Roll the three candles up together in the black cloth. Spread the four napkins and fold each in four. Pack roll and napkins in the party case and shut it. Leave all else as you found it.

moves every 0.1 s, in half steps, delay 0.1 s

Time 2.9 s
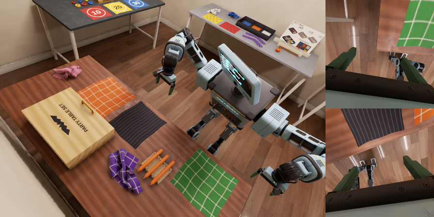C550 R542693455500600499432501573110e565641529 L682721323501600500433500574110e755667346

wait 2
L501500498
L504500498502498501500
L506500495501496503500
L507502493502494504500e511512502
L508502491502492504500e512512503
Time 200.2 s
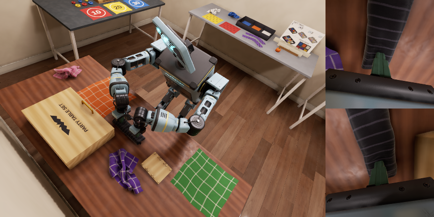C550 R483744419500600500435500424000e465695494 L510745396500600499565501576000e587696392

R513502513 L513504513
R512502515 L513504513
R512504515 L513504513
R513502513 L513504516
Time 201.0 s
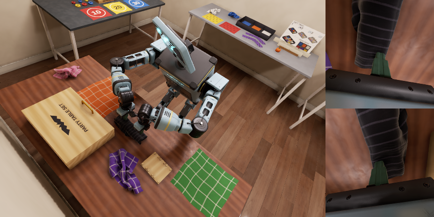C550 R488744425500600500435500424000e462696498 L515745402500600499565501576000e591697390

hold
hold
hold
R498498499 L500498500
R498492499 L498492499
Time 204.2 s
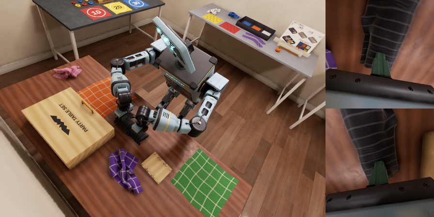C550 R485743422500600500435500424000e464697496 L513745399500600501565500576000e589697391

R512504515 L513504516
R512502515 L513504516
R512504515 L514504515
R514504515 L514504515
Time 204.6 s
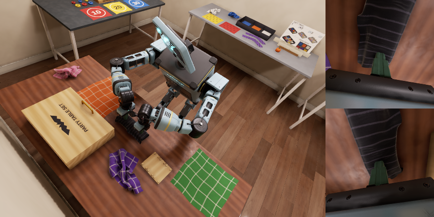C550 R488744425500600500435500424000e462697498 L515745402500600500565500576000e591698390

R513504516 L513504513
R512504515 L513504513
R512504515 L513504516
R512504515 L513504516
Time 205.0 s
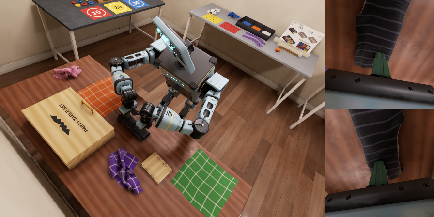C550 R491744428500600500435500424000e461698500 L518745405500600501565500576000e593699389

R512504515 L514504515
R512502515 L514504515
R513502516 L514504515
R513504513 L513504513
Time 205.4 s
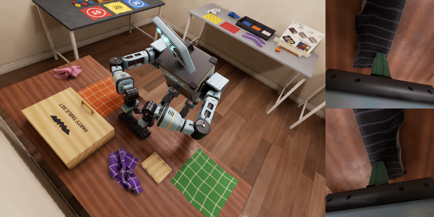C550 R493744432500600500435500424000e460699501 L521745408500600501565500576000e594699388

R507504507 L506504509
R501504503501498498500
L500504500
hold
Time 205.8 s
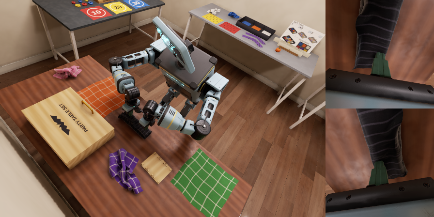C550 R494744433501600500436500424000e460699502 L522745410500600501565500576000e595699388

R500502500 L500502500
R500496500 L500496500
R500488500 L500488500
R501474503 L503474499
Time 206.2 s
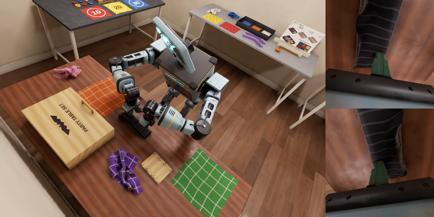C550 R494743433501600500436501424000e460699502 L522744410500600501565499576000e595699388

R501464506 L506462499
R500454510 L510452500
R500448514 L512446501
R500444522e491452513 L514442500e511450495
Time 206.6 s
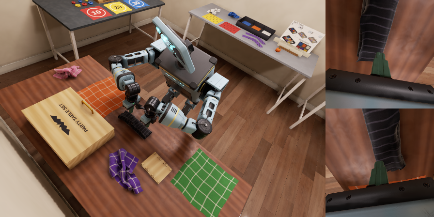C550 R495733435501600500436500423000e459694503 L524734410500600501565499576000e596694387

R500448524e490446518 L516442501e512442496
R500454522500502500500e494460515 L516448501e508458498
R500462517e497466512 L514460500e510466500
R499474512e498470511 L510474500e510470500
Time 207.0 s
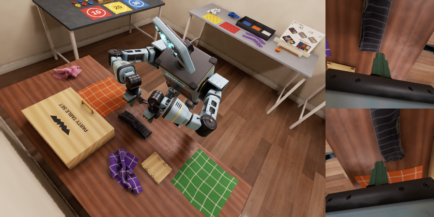C550 R495723440500600500435500424000e457685506 L527723410500600501565499576000e599684387

R500484507e499476509 L506482499e510474500
R499492504 L503490499
L500496500
hold
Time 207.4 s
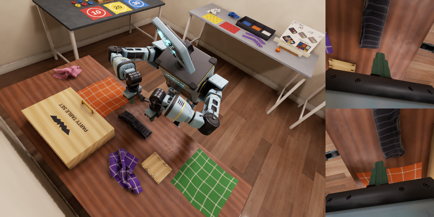C550 R495721441500600500435500424000e457681507 L528721410500600501565499576000e600681387

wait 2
B500498500
B500495500
B499492500
B499488500
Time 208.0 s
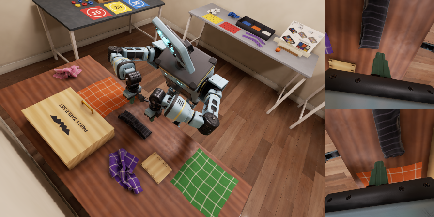C550 R494721442500600500435500424000e456681508 L527721410500600501565499576000e599681387

B499485500
B499481500
B498478500
B498475500
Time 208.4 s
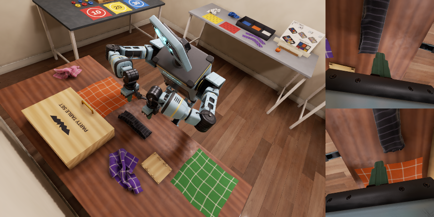C550 R489721447500600500435500424000e450681514 L522721416500600501565499576000e593681394

B498473500
B498471500
B497469500
R500500500 B497467500
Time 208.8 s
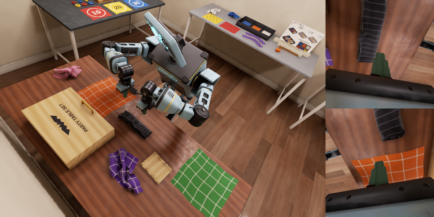C550 R481721454500600500435500424000e443681521 L514721423500600501565499576000e586681400

B497465500
B498463500
B497462500
B497462500
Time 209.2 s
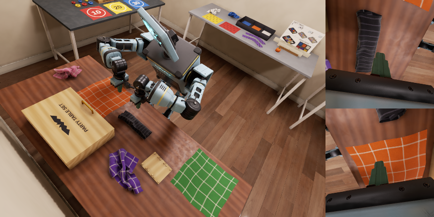C550 R469721466500600500435500424000e430681534 L502721435500600501565499576000e572681413

B497461499
B497460500
B497461500
B497462500
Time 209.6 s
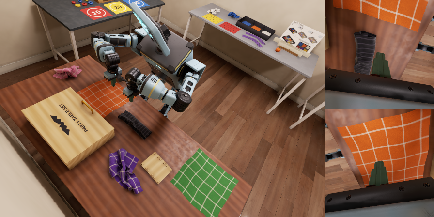C550 R458721477500600500435500424000e420681543 L491721446500600501565499576000e563681423

B497463500
B497464500
B498465500
B498466500
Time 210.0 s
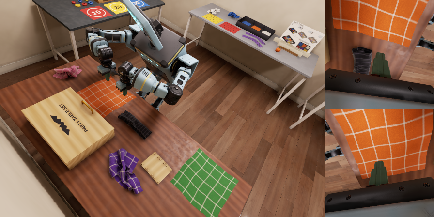C550 R446721489500600500435500424000e409681555 L479721457500600501565499576000e551681434

B498468500
B497471500
B498473500
B498476500
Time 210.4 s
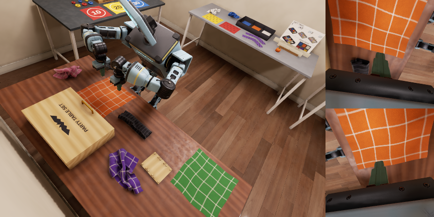C550 R436721498500600500435500424000e399681565 L469721467500600501565499576000e541681444

B498479499
B499482499
B499485500
B499489501
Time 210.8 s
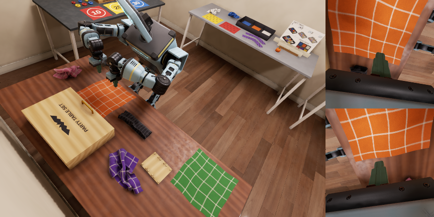C550 R429721505500600500435500424000e392681571 L462721474500600501565499576000e534681450

B499492500
B500496500
hold
hold
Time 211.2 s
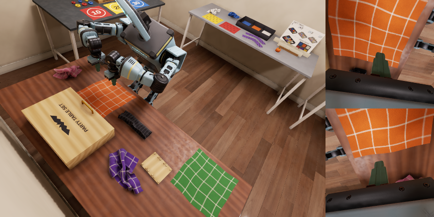C550 R427721508500600500435500424000e389681574 L460721476500600501565499576000e532681453

hold
hold
R502500501500504500540 L497500498500496500540
R504502501500508500540 L492502490500492500540
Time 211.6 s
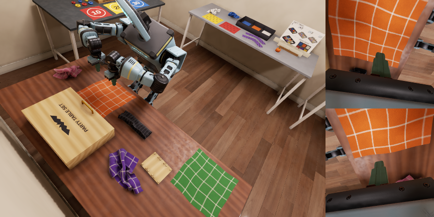C550 R427721507500600500435500424000e389681574 L460721476500600501565499576000e532681453

R509502501500514500540 L487504484500484500540
R513502502500522500540 L482504480500478500540
R518502502500528500540 L476504474500472500527
R521502502500532500540 L474504468500468500500
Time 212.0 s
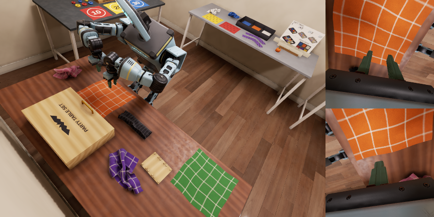C550 R429721508500600500427500431000e390681573 L457721473500600501556499583043e530681453

R522504503500534500540 L472506466500466500500
R521504505500534500539 L472506466499466502500
R521504505500534500500 L472506466497464501500
R521502502500536500500e506492492 L472506466498464499500
